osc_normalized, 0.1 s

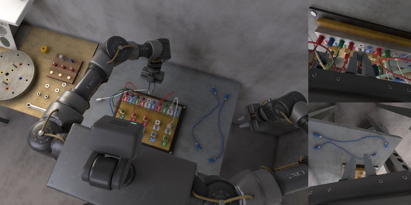R 412 -380 197, -13 28 -95, -91 -42 0, 21. L 460 94 129, -58 1 -82, -1 -100 0, 13. Base. Camera 83 -101 1238, 27 13 -95, 31 -95 -4

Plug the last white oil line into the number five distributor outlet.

[0.000, 0.000, 0.000, 0.000, 0.000, 0.000, 0.62, -0.038, -0.005, -0.040, 0.000, 0.004, -0.001, 1.00, 0.000, 0.000, 0.000]
